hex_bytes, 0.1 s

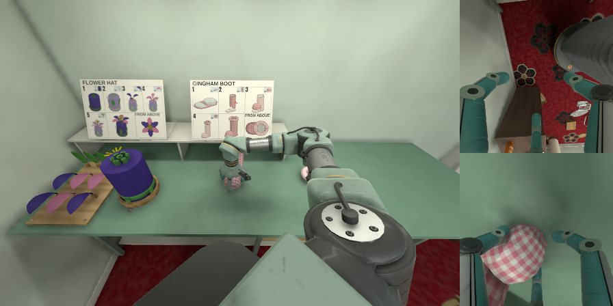R 9 600 481, 1 100 6, -95 3 -32, 82, tips 0 -57 147, 32 18 146, -46 28 146. L -482 340 -67, 0 100 0, 91 0 42, 100, tips 0 58 147, 50 -29 147, -50 -29 146. Base. Head -40 40. Camera 631, 0 64 76, 100 0 0

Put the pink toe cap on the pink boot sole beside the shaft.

8008008008008008006758007E27FF81080E8057F080A7FA8008008008008008004C1800800800800800800800800800800800800800800
